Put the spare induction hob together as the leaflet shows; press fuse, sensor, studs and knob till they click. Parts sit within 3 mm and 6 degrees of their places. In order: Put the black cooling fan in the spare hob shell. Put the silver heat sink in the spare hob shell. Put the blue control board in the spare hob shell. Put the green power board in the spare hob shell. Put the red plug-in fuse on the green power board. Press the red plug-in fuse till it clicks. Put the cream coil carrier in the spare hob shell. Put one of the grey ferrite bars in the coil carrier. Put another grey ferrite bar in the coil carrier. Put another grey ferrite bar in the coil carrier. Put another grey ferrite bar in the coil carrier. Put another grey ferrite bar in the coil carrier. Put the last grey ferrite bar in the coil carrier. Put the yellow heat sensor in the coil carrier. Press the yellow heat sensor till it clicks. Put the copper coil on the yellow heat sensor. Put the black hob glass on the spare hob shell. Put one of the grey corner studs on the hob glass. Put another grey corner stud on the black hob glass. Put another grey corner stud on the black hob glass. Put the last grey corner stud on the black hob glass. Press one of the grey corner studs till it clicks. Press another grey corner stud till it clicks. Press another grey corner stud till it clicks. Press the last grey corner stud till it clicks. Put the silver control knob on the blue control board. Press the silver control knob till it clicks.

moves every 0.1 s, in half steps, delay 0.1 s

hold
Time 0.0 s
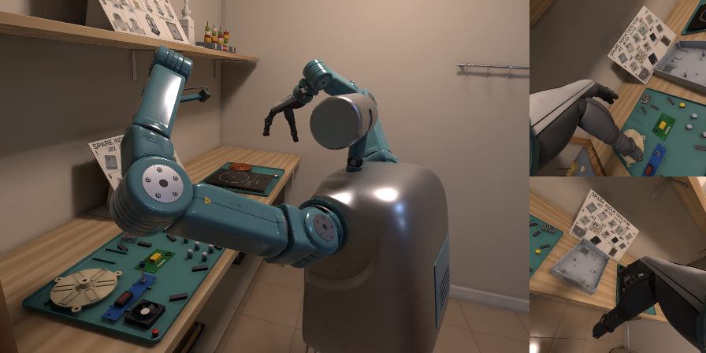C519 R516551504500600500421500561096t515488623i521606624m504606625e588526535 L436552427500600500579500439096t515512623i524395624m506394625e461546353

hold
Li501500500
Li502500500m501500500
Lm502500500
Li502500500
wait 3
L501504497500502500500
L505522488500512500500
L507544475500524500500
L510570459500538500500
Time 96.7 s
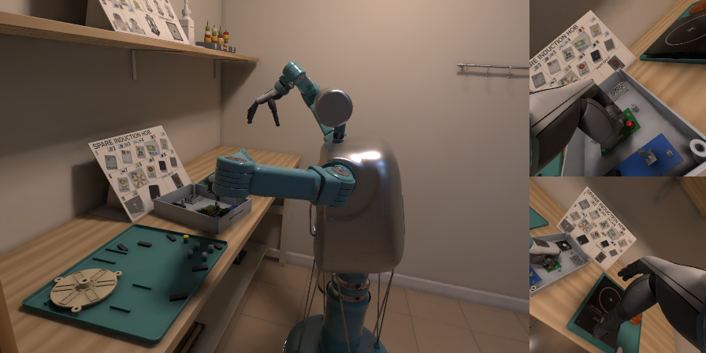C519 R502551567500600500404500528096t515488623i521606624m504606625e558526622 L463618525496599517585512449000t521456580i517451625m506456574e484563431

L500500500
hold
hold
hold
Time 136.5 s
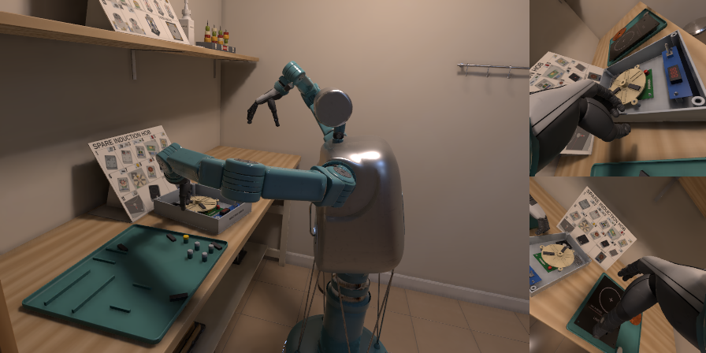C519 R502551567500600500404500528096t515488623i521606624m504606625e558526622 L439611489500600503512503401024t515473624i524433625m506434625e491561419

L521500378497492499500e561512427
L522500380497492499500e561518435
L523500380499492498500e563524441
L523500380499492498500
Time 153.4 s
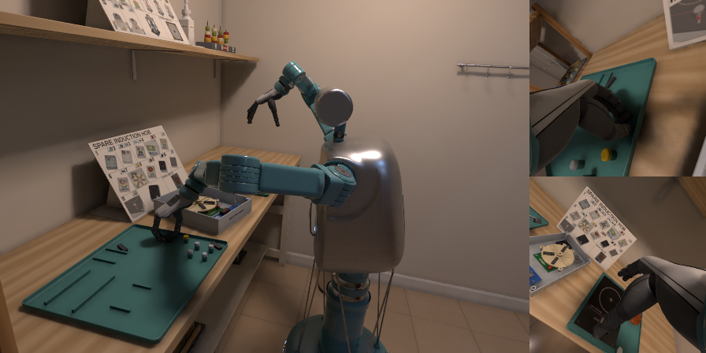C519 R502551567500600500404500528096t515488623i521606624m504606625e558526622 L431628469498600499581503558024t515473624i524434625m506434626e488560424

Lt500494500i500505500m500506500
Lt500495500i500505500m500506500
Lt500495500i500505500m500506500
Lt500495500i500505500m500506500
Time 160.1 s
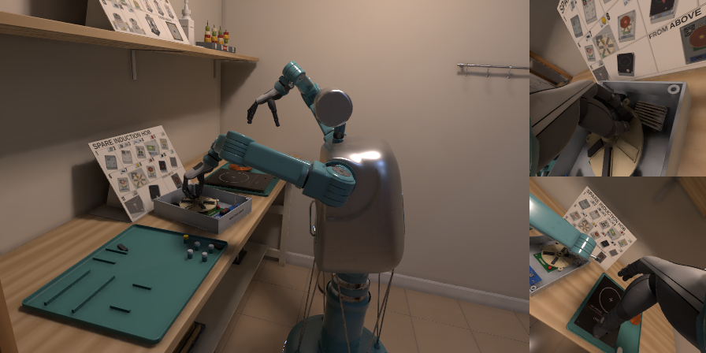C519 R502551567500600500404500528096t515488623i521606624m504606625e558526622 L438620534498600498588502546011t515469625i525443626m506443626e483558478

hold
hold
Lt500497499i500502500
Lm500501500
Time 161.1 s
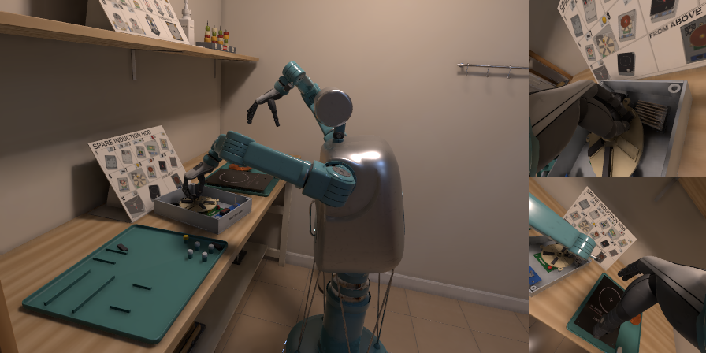C519 R502551567500600500404500528096t515488623i521606624m504606625e558526622 L438620534498600498588502547010t515468624i524442626m507443625e483558478

hold
Lt500498500i500501500
Lt500501500i500501500m500501500
Li500499500m500499500
Lt500502500i500498500m500498500
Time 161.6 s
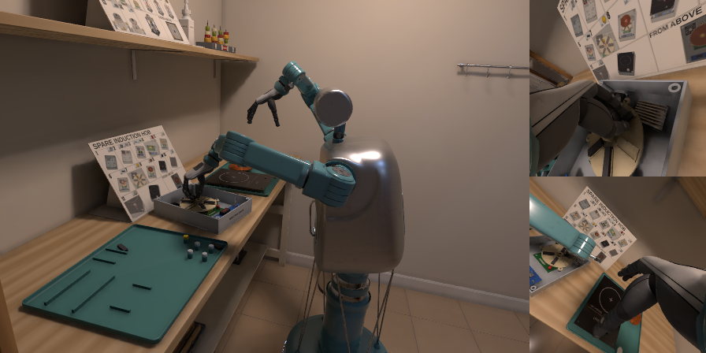C519 R502551567500600500404500528096t515488623i521606624m504606625e558526622 L438620534498600498588502547012t515469624i524442626m507443625e483558478

Lt500502500i500497500m500497500
Lt500503500i500497500m500496500
Li500494500m500494500
Lt500501500
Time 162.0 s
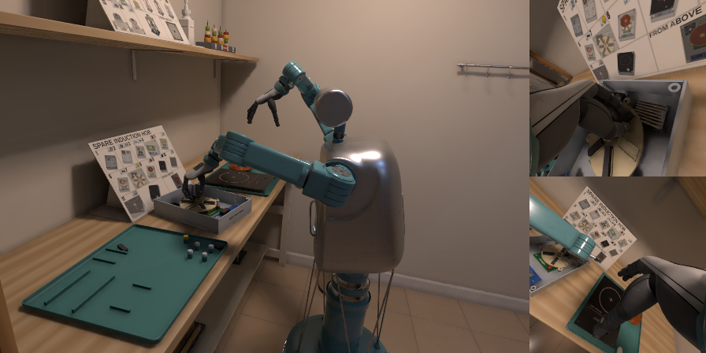C519 R502551567500600500404500528096t515488623i521606624m504606625e558526622 L438620534498600498589502546017t515471624i524439626m507439625e483558478

Li500497500
hold
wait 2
L494482487500498500500t500501500i499498500m500498500
L486464469500496500500e501474477
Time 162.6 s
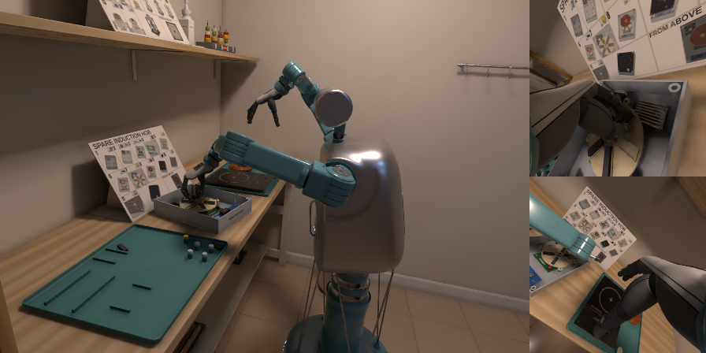C519 R502551567500600500404500528096t515488623i521606624m504606625e558526622 L438620534498600498589502546022t515472624i524435626m507435625e483558478

L472460437502492499500e497472451
L459468408502488499500t500501500e494480426
L452478391502486499500e494488418
L449488388499484498500e497496423
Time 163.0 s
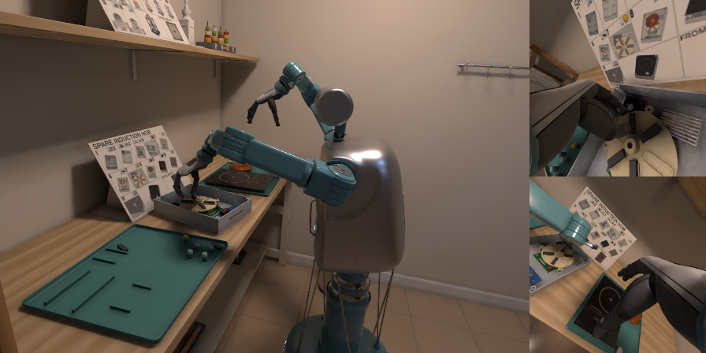C519 R502551567500600500404500528096t515488623i521606624m504606625e558526622 L433613522498600499586502552024t515472624i523433626m507433625e482553468

L449492388500484500500e500500427
L450498386500484500500e501506430
L450502386499484498500e504504440
L448502386500484500500
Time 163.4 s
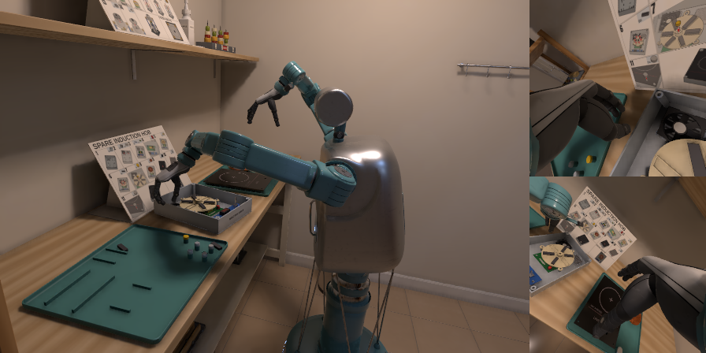C519 R502551567500600500404500528096t515488623i521606624m504606625e558526622 L422611497499600499579501561025t515473624i523433626m507433625e482553452

L451504388500484500500
L451512388500486500500
L452524391500486500500
L457532400500486500500e499524477
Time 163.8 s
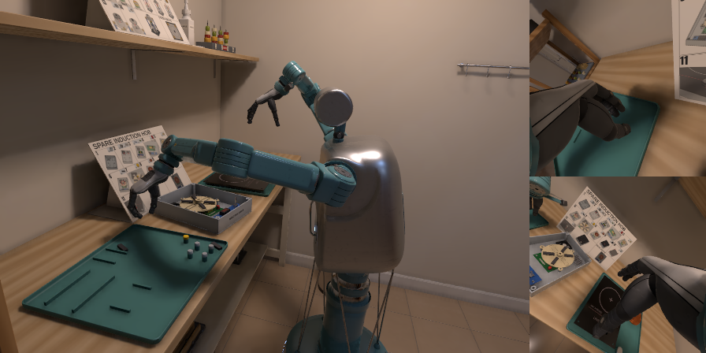C519 R502551567500600500404500528096t515488623i521606624m504606625e558526622 L409613470500600500571500571025t515473624i523433626m507433625e483558439

L467538427500490500500e500520487
L480538456500494500500
L492530480
L496518495
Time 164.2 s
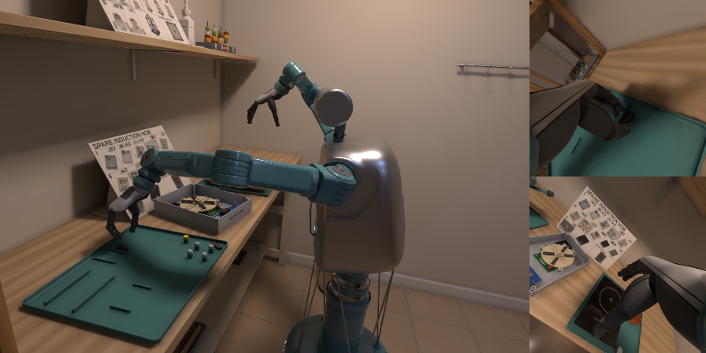C519 R502551567500600500404500528096t515488623i521606624m504606625e558526622 L403620456501600500566499575025t515473624i523433626m507433625e482561437

L500510500
L500506500
hold
hold
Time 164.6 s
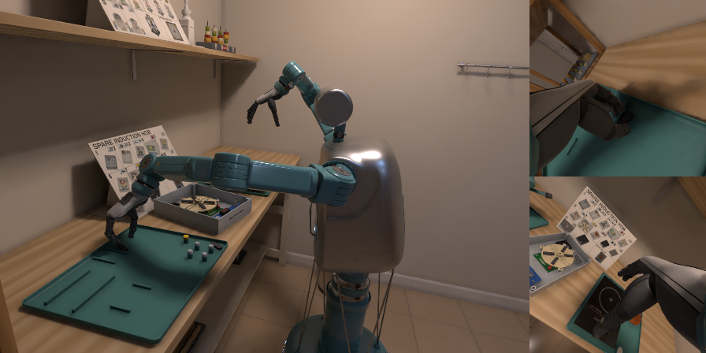C519 R502551567500600500404500528096t515488623i521606624m504606625e558526622 L403623455501600500566500575025t515473624i523433626m507433625e482563437

hold
L503504501
L503508503
L503510501
L500510500
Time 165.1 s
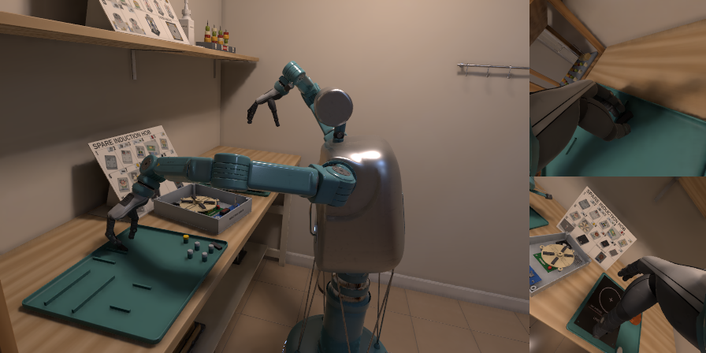C519 R502551567500600500404500528096t515488623i521606624m504606625e558526622 L403624456500600500566500575025t515473624i523433626m507433625e482563437

L500512500
L500512500
L500510500
L500508500
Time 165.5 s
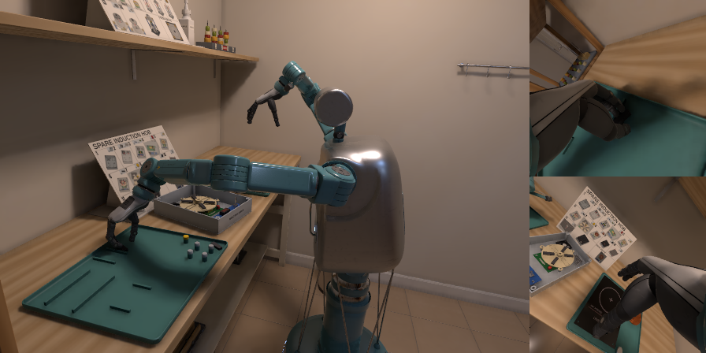C519 R502551567500600500404500528096t515488623i521606624m504606625e558526622 L403626456500600500566500575025t515473624i523433626m507433625e482564437

hold
L503508501
L506508506
L510506512
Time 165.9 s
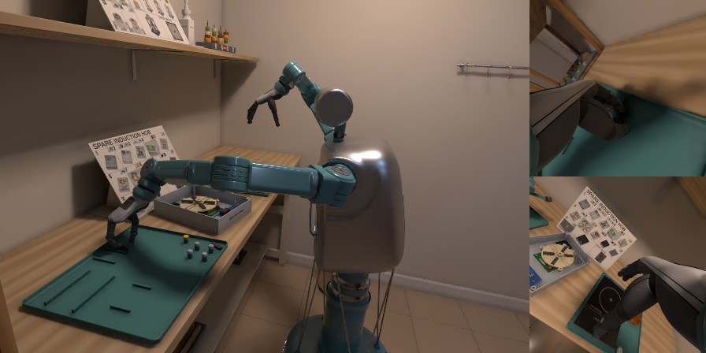C519 R502551567500600500404500528096t515488623i521606624m504606625e558526622 L404626456500600500566500575024t515473624i523433626m507434624e482564437

L512506513
L512506513i501501499
L512506513
L512506513m500499502
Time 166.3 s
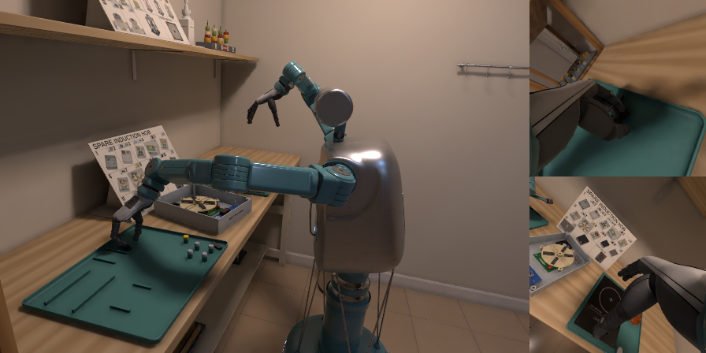C519 R502551567500600500404500528096t515488623i521606624m504606625e558526622 L406626459500600500566500575024t515473624i524433625m507434625e482564437

L507502508
L503498503
L497492497500500500500i499500500
L494488494499500503500
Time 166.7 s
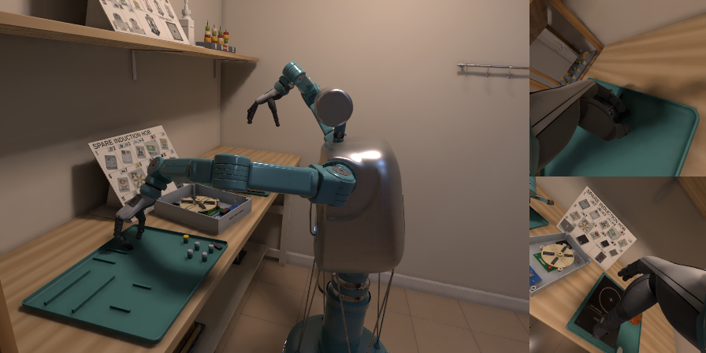C519 R502551567500600500404500528096t515488623i521606624m504606625e558526622 L407626459500600500566500575025t515473624i524434625m507433626e482563437

L493490492m500500499
L493496492499500503500
hold
L497500499498500501500
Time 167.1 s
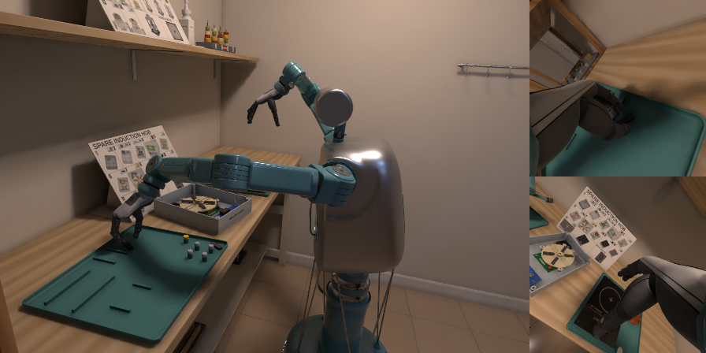C519 R502551567500600500404500528096t515488623i521606624m504606625e558526622 L405624458498600499566502575025t515473624i523433625m506433626e482563436

L500500500
Lm500501500
hold
hold
L497502497500512500500
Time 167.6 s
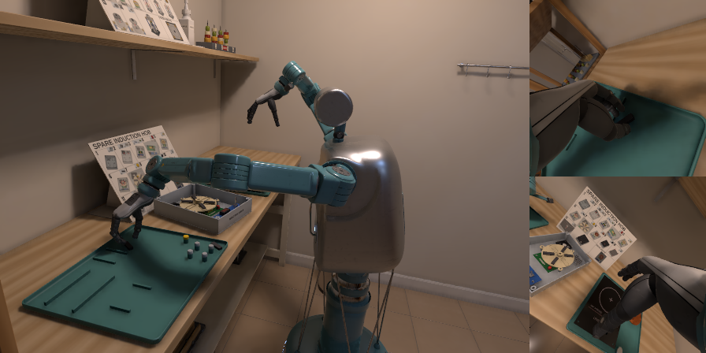C519 R502551567500600500404500528096t515488623i521606624m504606625e558526622 L405624458498600498566503575024t515473624i523433625m506434625e482563436

L496504495500520500500
L496504495500514500500
L499506498
L500514500e501498502
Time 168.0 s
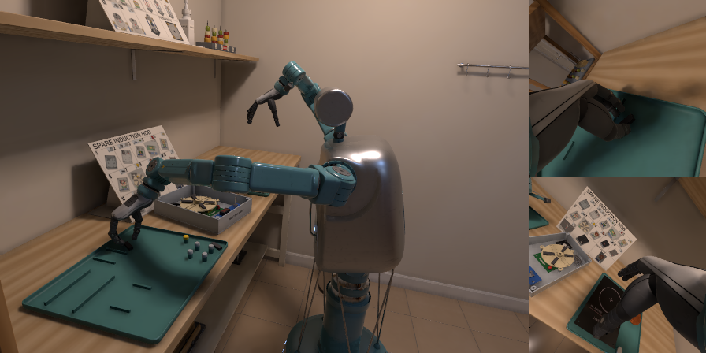C519 R502551567500600500404500528096t515488623i521606624m504606625e558526622 L405625457498600498573503569024t515473624i523433625m506434625e483563434

L500518500
L500514500
L500510500
L500506500
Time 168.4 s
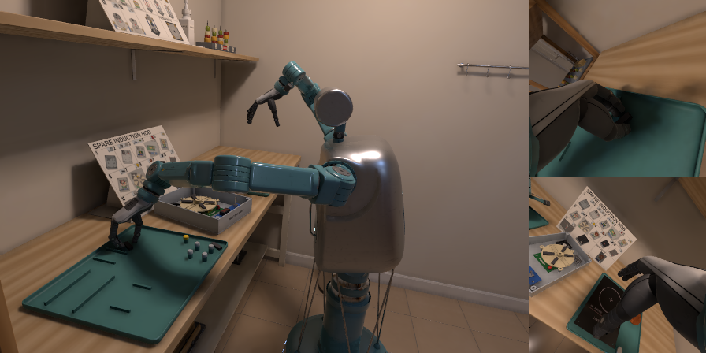C519 R502551567500600500404500528096t515488623i521606624m504606625e558526622 L405628457498600498573503569024t515473624i523433625m506434625e483564434

hold
hold
Lt500496500i500504500m500505500
hold
Lt501495500m500506500
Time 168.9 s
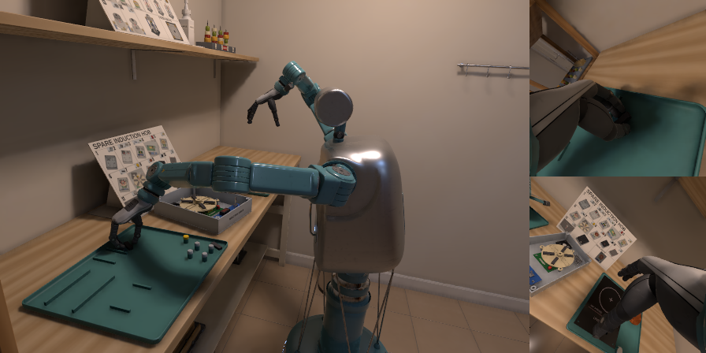C519 R502551567500600500404500528096t515488623i521606624m504606625e558526622 L405628457498600498573503569020t515471624i523436625m506437626e483564434

Lt501495500i500504500m500506500
Lt500495500i500504500m500506500
Lt500495500m500506500
Lt500497500i500504500m500501499
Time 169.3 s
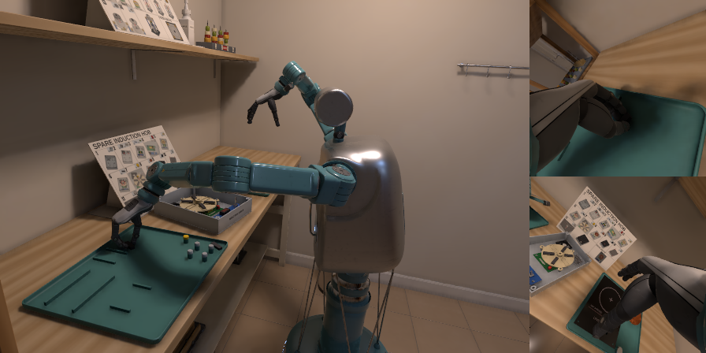C519 R502551567500600500404500528096t515488623i521606624m504606625e558526622 L405628457498600498573502569012t515468625i523440625m507442626e483564434

Lt500500499i500504500m500500499
Lt500500499i500504500
Lt501494499i500500499m500504499
Lt501489498i500501499m500506499
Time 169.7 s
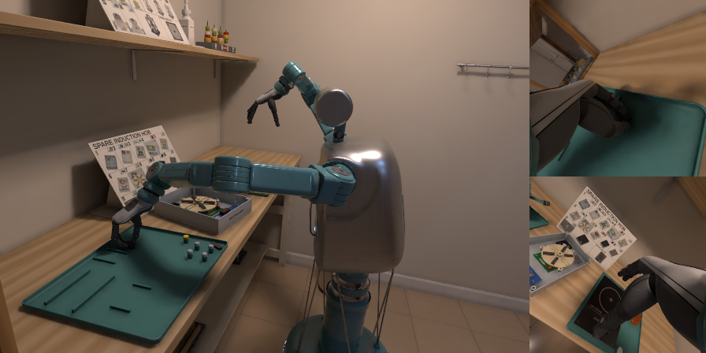C519 R502551567500600500404500528096t515488623i521606624m504606625e558526622 L405628457498600498573503569011t515469624i524443625m507443625e483564434

Lt501490498m500505499
hold
hold
L501482504500502500500m499505498
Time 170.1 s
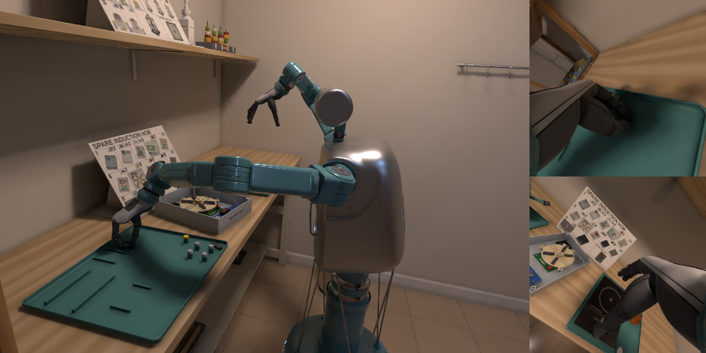C519 R502551567500600500404500528096t515488623i521606624m504606625e558526622 L405628457498600498573503569009t515467625i524441625m507443626e483564434

L505460511500506500500i499503499
L519440536500516500500
L536434562500528500500
L547444584500538500500e514464490
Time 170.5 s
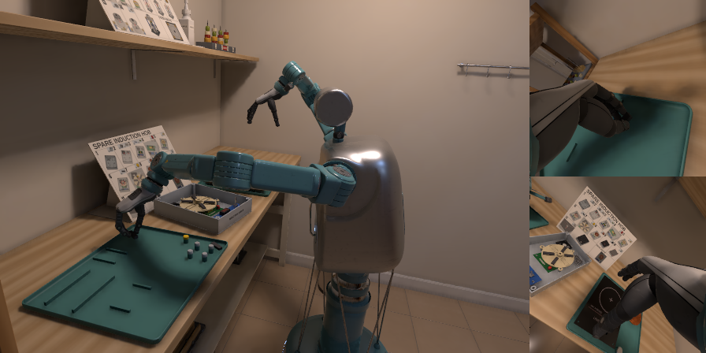C519 R502551567500600500404500528096t515488623i521606624m504606625e558526622 L409617465498600498580503560009t515466625i524441625m506443626e485558432

L552464595500544500500e510468497
L556478600500546500500e507478502
L556488600499548498500e503482510
L557494602501548497500
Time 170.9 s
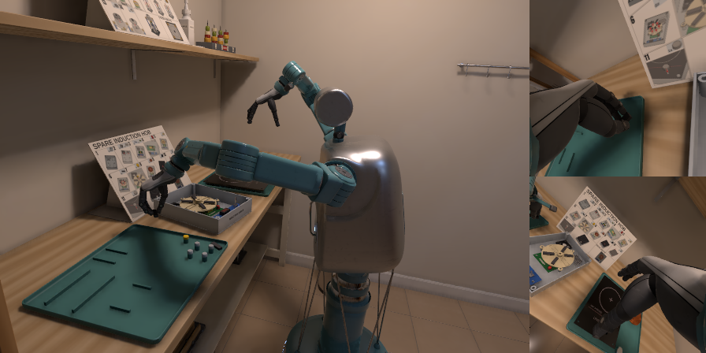C519 R502551567500600500404500528096t515488623i521606624m504606625e558526622 L419611483497600499594503533009t515466625i524441625m506443626e486554432

L557498602501546497500
L557500602502546499500
L557502602500548500500e493492531
L557504602500548500500e492492536
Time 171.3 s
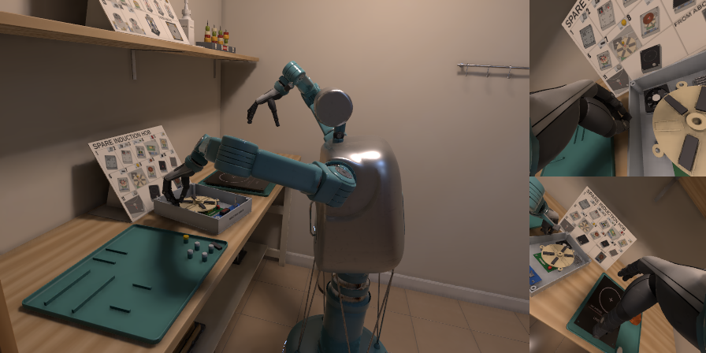C519 R502551567500600500404500528096t515488623i521606624m504606625e558526622 L431611505497600500600503499009t515466625i524441625m506443626e485552436

L559506601502546499500e489500539
L555512598501546497500e488506543
L552516593500544500500e490506547
L541520573500534500500e490512536
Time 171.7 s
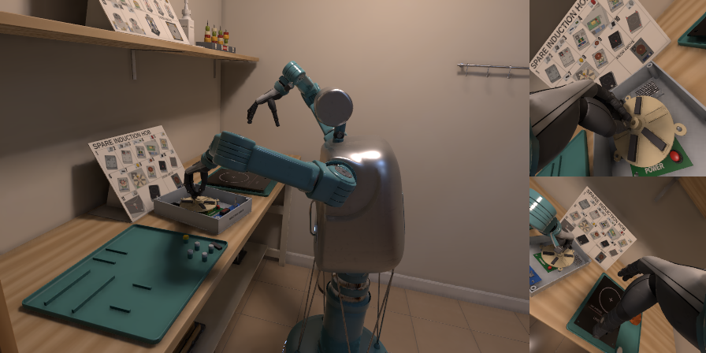C519 R502551567500600500404500528096t515488623i521606624m504606625e558526622 L444613526498600500593502464009t515466625i524441625m506443626e483551445

L528522550502522499500e492512530
L515520527502512499500
L505516511t499493498m500506497
L501510504502502499500
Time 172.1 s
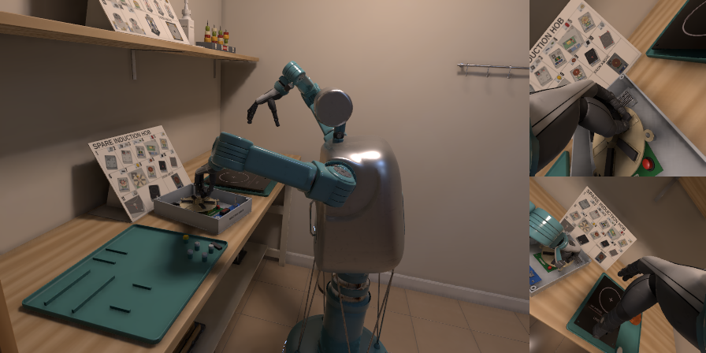C519 R502551567500600500404500528096t515488623i521606624m504606625e558526622 L449617536498600501587502451009t515466625i524441625m506443626e482554452

hold
L500502500
hold
hold
hold
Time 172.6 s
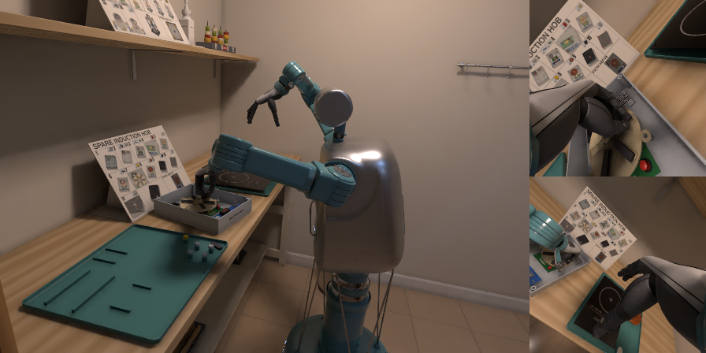C519 R502551567500600500404500528096t515488623i521606624m504606625e558526622 L449618536498600502587503451009t515467625i524442625m507444626e481555452

L501500497498502501500
L503502497
L504504499
L502504499
L500504500
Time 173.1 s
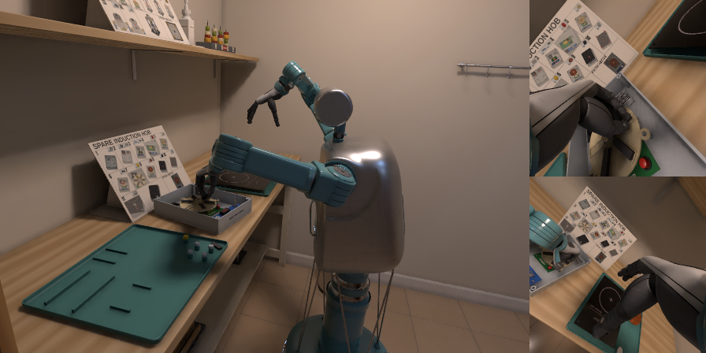C519 R502551567500600500404500528096t515488623i521606624m504606625e558526622 L450619536498600501586502450009t515467625i524442625m507444626e481555452

L500504500
L500504500
L500506500
L496504501
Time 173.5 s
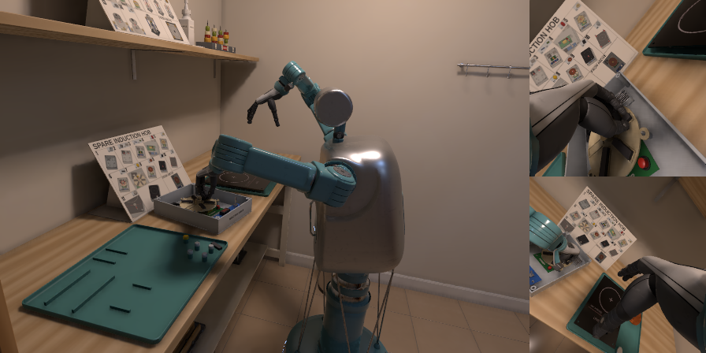C519 R502551567500600500404500528096t515488623i521606624m504606625e558526622 L450620536498600501586502450009t515467625i524442625m507444626e481555452

L497502503
hold
Lt500492498i500501499
hold
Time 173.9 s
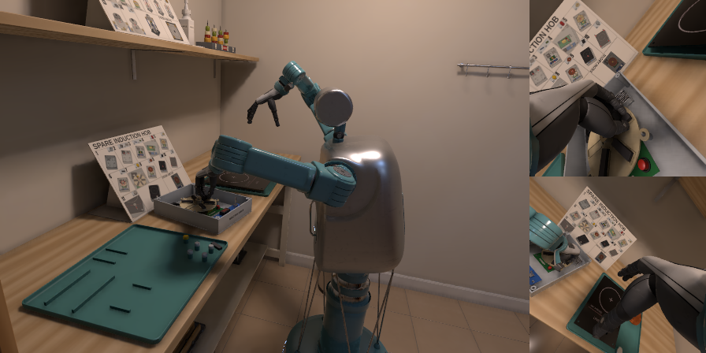C519 R502551567500600500404500528096t515488623i521606624m504606625e558526622 L449620536498600501586502450009t515467625i524442625m507444625e481555452

hold
Lt500496499i500501500m499503499
Lt500501500m500501500
Li500499500m500499500
Lt500502500i500498500m500498500
Lt500502500i500497500m500497500
Lt500503500i500497500m500497500
Lm500496500
Lt500500499m500495500
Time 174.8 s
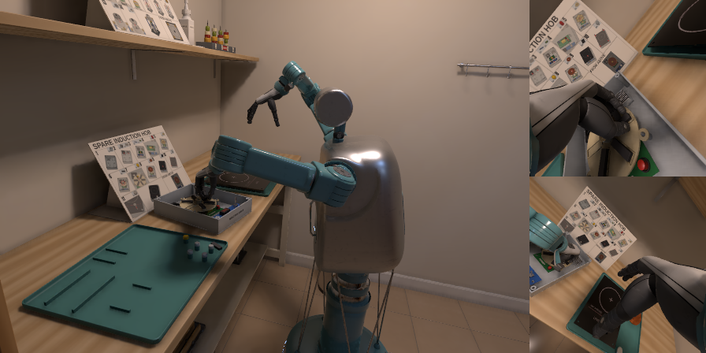C519 R502551567500600500404500528096t515488623i521606624m504606625e558526622 L449620536498600501586502450016t515471625i524439625m507441626e481555452

Lt500499500i500499501
Li500499501
Lt500499500
hold
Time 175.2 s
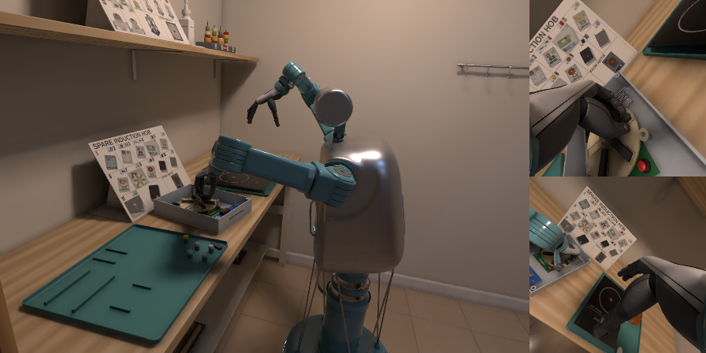C519 R502551567500600500404500528096t515488623i521606624m504606625e558526622 L449620536498600501586502450019t515470625i524437626m507436626e481555452

hold
Lt500494500i500506500m500506500
hold
Li500506500m500506500
Lt500500499i500502499m499507499
Lt501496499i499503499m499502499
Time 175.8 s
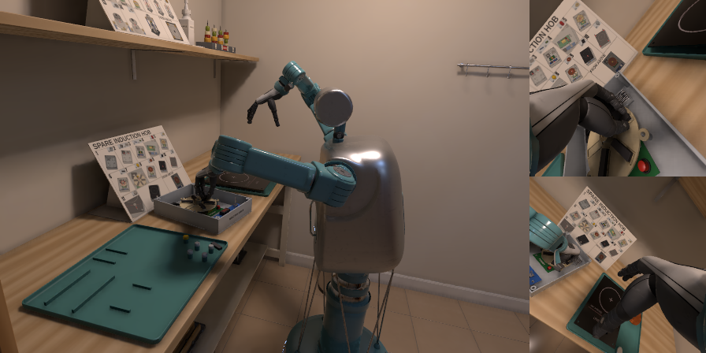C519 R502551567500600500404500528096t515488623i521606624m504606625e558526622 L449620536498600501586502450011t515467625i524441626m507441626e481555452

hold
Lm500500499
Lt500495499
hold
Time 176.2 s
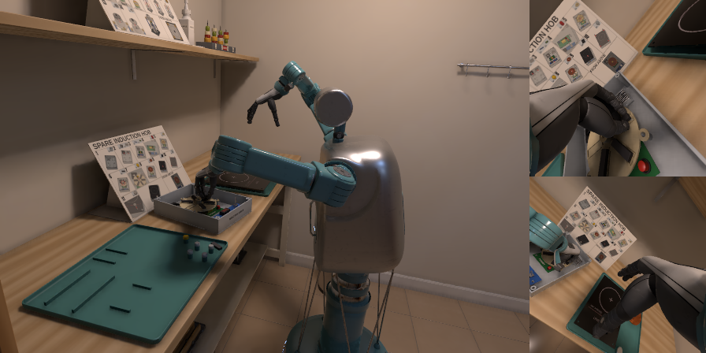C519 R502551567500600500404500528096t515488623i521606624m504606625e558526622 L449620536498600501586502450010t515467625i524442626m506442626e481555452

hold
L499500498
L499500496
hold
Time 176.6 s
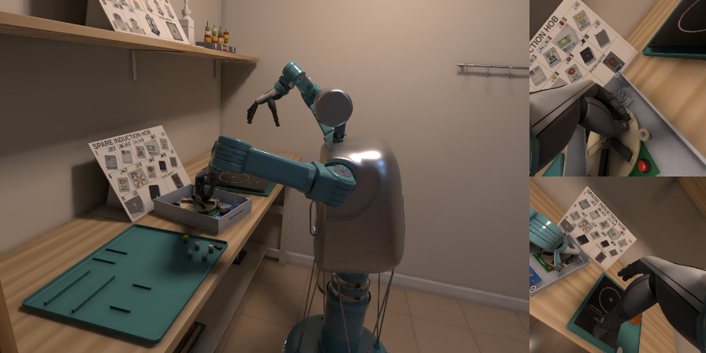C519 R502551567500600500404500528096t515488623i521606624m504606625e558526622 L449620536498600501586502450010t515467625i524442626m506442626e481555452

hold
hold
Lt500498500i500501500m500501500
Lt501500500i500501500m500501500
Lt500501500i500499500m500499500
